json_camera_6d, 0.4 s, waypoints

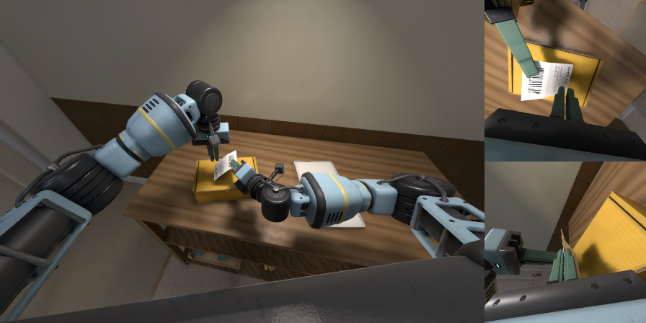R -26 9 547, -51 -44 74, 50 55 67, 0. L -96 -16 558, 0 70 72, -100 7 -6, 5. Base. Head -7 46. Camera 565, 0 -70 -72
{"right": {"position": [-0.026, 0.009, 0.547], "rotation": [0.702, -0.709, 0.067, 0.496, 0.554, 0.668], "gripper": 0.000}, "left": {"position": [-0.096, -0.016, 0.558], "rotation": [0.088, 0.713, -0.696, -0.996, 0.066, -0.059], "gripper": 0.005}, "base": [0.000, 0.000, 0.000], "head": [-0.119, 0.800]}

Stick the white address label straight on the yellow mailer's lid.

{"right": {"position": [-0.018, 0.026, 0.573], "rotation": [0.695, -0.715, 0.073, 0.495, 0.550, 0.672], "gripper": 0.000}, "left": {"position": [-0.094, 0.006, 0.582], "rotation": [0.088, 0.713, -0.696, -0.996, 0.065, -0.059], "gripper": 0.007}, "base": [0.000, 0.000, 0.000], "head": [-0.119, 0.800]}
